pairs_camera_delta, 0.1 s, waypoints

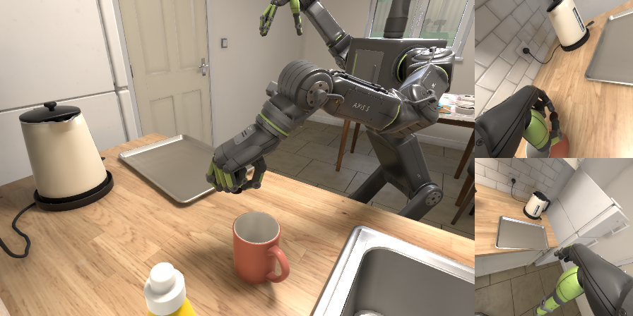R 145 -410 822, 0 89 45, -99 7 -13, 96, tips 15 -12 123, 21 106 124, 4 106 125, -13 107 122, -28 104 102. L -3 65 473, 0 89 45, 99 -7 13, 8, tips 18 -30 107, 18 -62 108, 6 -45 65, -10 -42 58, -22 -41 52. Camera 1294, 0 -89 -45

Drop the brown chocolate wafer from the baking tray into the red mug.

R: position x=-1 y=+0 z=+1 rotation rx=+0.0 ry=+0.0 rz=+0.0 | L: position x=+20 y=+19 z=-33 rotation rx=-0.2 ry=-0.1 rz=+0.0 grip=-8 thumb thumb_x=+1 thumb_y=-3 thumb_z=-2 index index_x=+1 index_y=+5 index_z=-2 middle middle_x=+0 middle_y=+0 middle_z=+0 ring ring_x=+1 ring_y=+1 ring_z=+1 little little_x=+1 little_y=+0 little_z=+0
